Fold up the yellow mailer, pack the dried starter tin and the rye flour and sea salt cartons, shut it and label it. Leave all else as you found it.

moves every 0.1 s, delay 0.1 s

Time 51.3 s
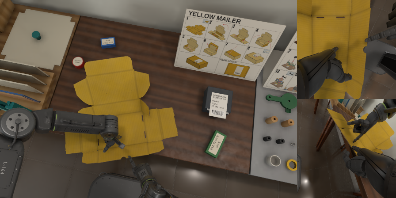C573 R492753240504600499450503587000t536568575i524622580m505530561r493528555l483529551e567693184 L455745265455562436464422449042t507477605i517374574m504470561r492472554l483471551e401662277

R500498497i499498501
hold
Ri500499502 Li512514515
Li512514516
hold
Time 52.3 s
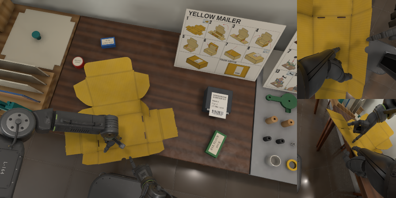C573 R492752239504600499450503587000t536568575i522621581m505530561r493528555l483529551e567693183 L455745265455562436464422449041t509477605i521377578m504470561r492472554l483471551e401662277

Lt496523499i514505504
Lt497517497i514504503
Lt498511496i513507506
Li513509508
Li513510510
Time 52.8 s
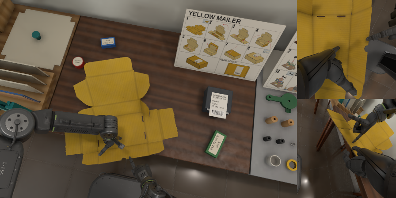C573 R492752239504600499450503587000t536568575i522621581m505530561r493528555l483529551e567693184 L455745264455562436465422449075t504511602i522375575m504470561r492472554l483471551e401662277

Li512515515
Li511515514
Li511515514
Li511516514
R501498499 Li511516514
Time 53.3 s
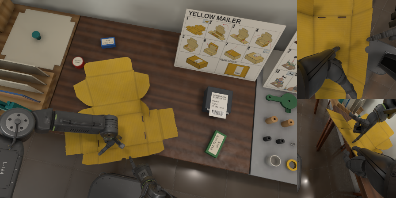C573 R492752239504600499450503587000t536568575i522621581m505530561r493528555l483529551e567693184 L455745265455563436464422449078t504514600i522377578m504470561r492472554l483471551e401661277

R505489498
R511479498
R523470503499500499500
R535469510497500498500
R545477520494500498500
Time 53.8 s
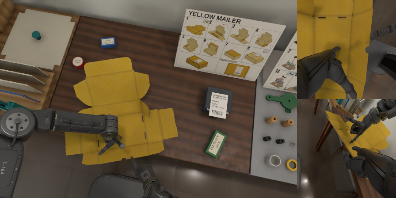C573 R496746239504600499450503587000t536568575i522621581m505530561r493528555l483529551e570688183 L455745265455563436464422449078t504514600i523378579m504470561r492472554l483471551e401661277

R552486529492501497500 Li509515513
R555492534491501497500 Li508515513
R555494536491502496500
R551495539491502496500 Li507514513
R545497543490503496500 Li506513512
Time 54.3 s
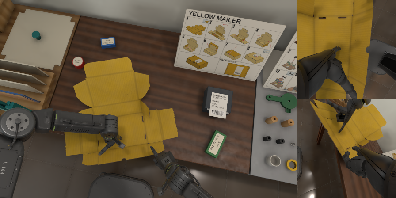C573 R518740250509599487451515586000t536568575i522620581m505530561r493528555l483529551e576674184 L456745265455563436464422449077t504514600i523378580m504470561r492472554l483471551e401661277

R529499550489506496500
R512502555487508495500 Li505514513
R496504560487510494500 Li506515513
R486505562486511493500e464514573 Li506515514
R482506563487511493500e458500578
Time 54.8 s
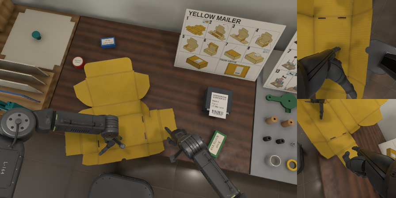C573 R531740272512594469460534586000t536568575i522620582m505530561r493528555l483529551e570679202 L456745265455563436464422449077t504514600i522378580m504470561r492472554l483471551e401661277

R481506562487511493500e453487578 Li507515513
R484510554489510494500e451484567
R487516543492508495500e453488553 L496507493i507514512
R492521526496505496500e464497532 L496505493i507514513
R496524511 L496502492i507515513
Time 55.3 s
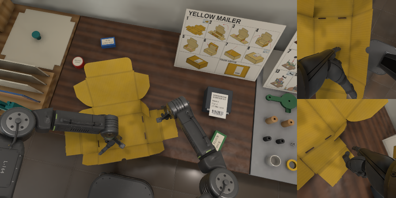C573 R524744297512585448477553581000t536568575i522620582m505530561r493528555l483529551e551676233 L456745265455563436463422449077t504514600i523379580m504470561r492472554l483471551e401661277

R499521501
R500517498 L497502494494502505500i503510508
Li496499499
Li490489489
Li488486485
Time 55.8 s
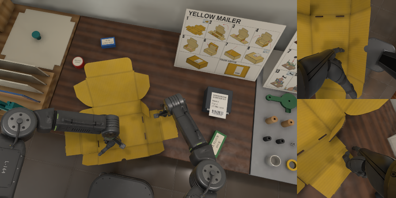C573 R523752300513584447479554581000t536568575i522621581m505530561r493528555l483529551e545679236 L455745264452559435465419452072t504514600i528389590m504470561r492472554l483471551e402662277

Li488486484
R499502500i501499500 Li487487484
L498504502i487488483
Ri501498501 Li489489484
Ri501498502 Li492490486
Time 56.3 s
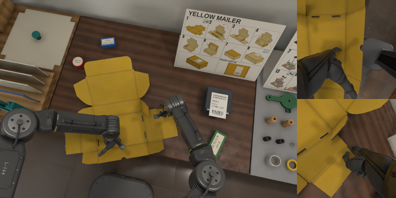C573 R523752299513584448480554582000t536568575i522621580m505530561r493528555l483529551e545679236 L455744263452558435464419454075t504514600i520382583m504470561r492472554l483471551e402662277

Ri501498503 Li497493491
Ri501496505 L498503502499498503500i502495495
Ri501495507 L498496501501496502500i506495495
L499489501504493500500i510496496
L501488501507489498500i509498497
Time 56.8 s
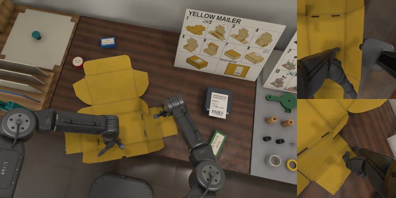C573 R523752300513585448480553582000t536568575i523619583m505530561r493528555l483529551e545679236 L455744263453559434465419452078t504514600i521376578m504470561r492472554l483471551e402662277

Ri501498502 L502493502511486496500i502502503
Ri501503496 L502502503512484495500i497503503e491490501
Ri501505493 L502507505513484494500i495503504
Ri500505493 L503511507513483494500
Ri500505493 L503512508513484494500
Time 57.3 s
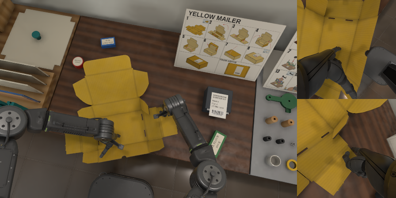C573 R523752300513585449480553582000t536568575i523620583m505530561r493528555l483529551e546679236 L457743265472573437473431433077t504514600i523379581m504470561r492472554l483471551e397657277

Ri500505493 L503515507512486495500
Ri500505493 L503516505510489496500
Ri500505492 L502517503506493498500
Ri501505492 L501516501503497499500
Ri501504492
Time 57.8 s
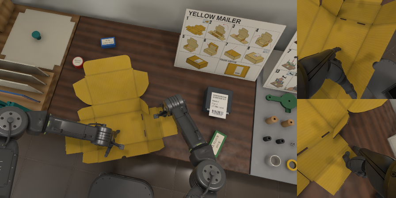C573 R523752300513584448479554582000t536568575i522624577m505530561r493528555l483529551e545679236 L458750268487582445482443420077t504514600i523379581m504470561r492472554l483471551e396659277

Ri502504492 L499507499
Ri500499501
Ri500497505 Li501501501
Ri499496506 Li502501501
Li503501500
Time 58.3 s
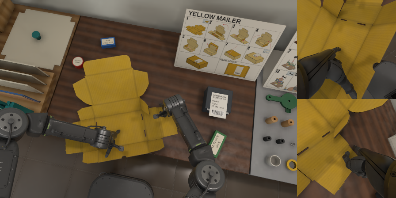C573 R523752299513584448480554582000t536568575i523624576m505530561r493528555l483529551e545679237 L459751268488585448481447417077t504514600i522380582m504470561r492472554l483471551e396660277

R500502497i499497503 Li504500500
R500504494i499496504 L498504499i504500499
R502505489i499494506 L498504498496502502500i504499499
R505504484i500490511 L497504496496504502500
R508503478498501500500i500489512 L497503494496507502500i503501502
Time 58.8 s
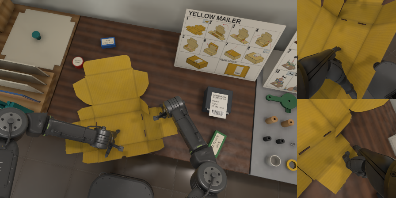C573 R523753298513585449480553582000t536568575i522624577m505530561r493528555l483529551e546680235 L458751268488585448481447417077t504514600i523379581m504470561r492472554l483471551e396660277

R509503473498502500500i501491511 L496503492496509501500i502502504
R509503468497503500500i502491510e521496481 L496502490497510501500i500505506
R509503464497503499500i503491510 L495502489497511501500i498507509
R509503463497503499500i503490511 L494502489497511502500i497506507
R509503463497503499500i502490511 L494503489497512502500i497500500
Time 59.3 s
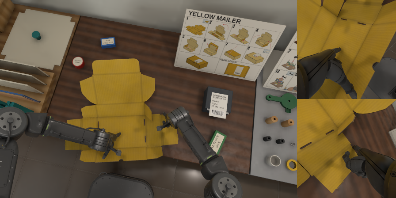C573 R526753286511585449482552584000t536568575i524622579m505530561r493528555l483529551e556678227 L457751266481585450470447421077t504514600i523379582m504470561r492472554l483471551e395660277

R508503463497503500500i500490511 L494503490497512502500i498497496
R507503463496503499500i497488512 L495503491497512501500i499496494
R506503464496503499500i494487512 L495502492497511501500i502497494
R505504465496503499500i493489510 L495502492497510501500i505498496
R504504467496504500500i493490509 L496501493498509501500i507503503
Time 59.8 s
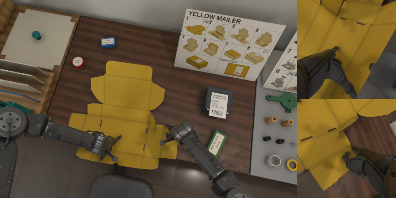C573 R529752272508586449486552585000t536568575i522620582m505530561r493528555l483529551e565677215 L455752262473584453458446427079t504514600i520374574m504470561r492472554l483471551e395660277

R503505471496504499500i496491508 L497500494498508501500i508510512
R503504480i499491508 Li507511513
R502504489496501499500i504491508 L499501497i504509511
Ri508491508 Li500508510
R500504496i511491509 Li496506509
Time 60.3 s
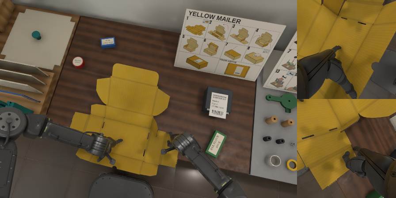C573 R530753264506586449489551585000t536568575i519620581m505530561r493528555l483529551e569676208 L454752261469584455452446431078t504514600i527378578m504470561r492472554l483471551e394659277

Ri513491509 L498502497498501502500i493507508
R499502496i513492508 Li490509510
R499492498i511491508 Li489512511
R499483498497498500500i506491507 L496504498i490512511
R498477495502494500500i497499501 L495508496i494509508
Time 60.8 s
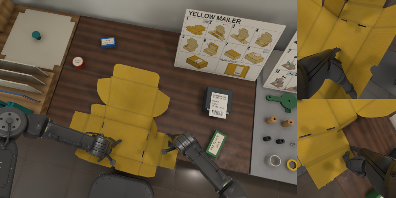C573 R531751264506585448490552585000t536568575i532616586m505530561r493528555l483529551e570676208 L455751261470584456451446431076t504514600i520381583m504470561r492472554l483471551e394659277

R497478489508491501500i489505495 L494510495497501503500i497507506e507503500
R497487484512488502500i491507493 L493509497495503506500i500505504e509503500
R496497481514487503500i494505495 L494507501492505508500i504505505e512500501
R497504480515486503500 L495504504490507510500i507507507e513500501
R496506480516485503500i500501499 L495503505488508511500i509509509
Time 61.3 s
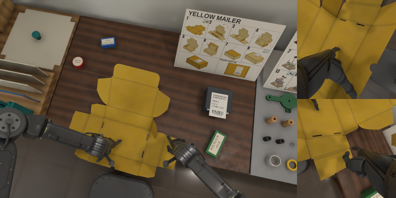C573 R530745258511592463476539589000t536568575i523620581m505530561r493528555l483529551e574671200 L453751260467584457448445434078t504514600i519378579m504470561r492472554l483471551e395658277

R496505481516485503500 L496503506487509512500i511511511
R496506482516486504500 L497503505487509512500i511512511
R495506481516486504500 L497503504487509512500i511511510
R494507479516487504500 L497504503487509512500i511512510
R490507474517487505500 L497506500489507511500i509511510
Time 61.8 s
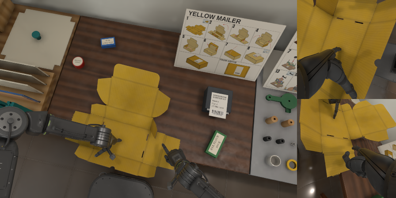C573 R528748251512599489455515588000t536568575i523620581m505530561r493528555l483529551e577669186 L453749264455576454447436445076t504514600i524380582m504470561r492472554l483471551e398656277

R485509468517489506500 Li508509508
R478510458515494508500 L497509495i507507506
R472511450512499510500 Li506506504
R468511446510502511500 Li506503501
R467511445508503511500 Li506501500
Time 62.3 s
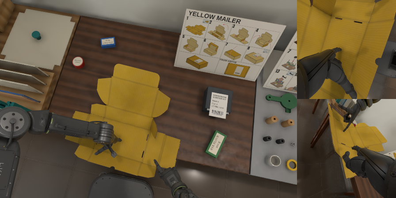C573 R519752235502599513446490584000t536568575i523620581m505530561r493528555l483529551e578667173 L453748265452574453447433449076t504514600i523381583m504470561r492472554l483471551e399657277

R465511447508504511500 Li506501500
R462512452507505510500e493521489 Li507500500
R456513469504506507500e488535497 Li507501501
R452514487500506503500 Li507504505
R450516503497507500500 Li507506507
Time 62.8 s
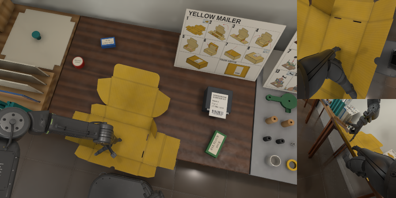C573 R501757215490597523455475586000t536568575i523620581m505530561r493528555l483529551e575675166 L452748265451574453447432449077t504514600i522379580m504470561r492472554l483471551e399657277

R452515510495506498500 Li508506507
R458513510495505498500 Li508507507
R467509509496504498500 Li509506506
R480506505 Li510503502
Li510499497
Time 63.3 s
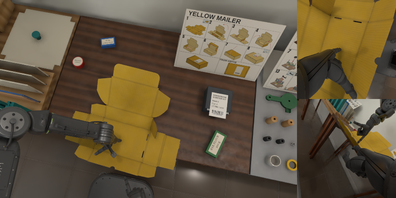C573 R483763218494598519462481590000t536568575i523620581m505530561r493528555l483529551e564697170 L453748265451574453446432449076t504514600i522380582m504470561r492472554l483471551e400657277

R498501501 Li510496493
hold
Li509496493
Li509496493
Li509496493
R502501502 Li508496493
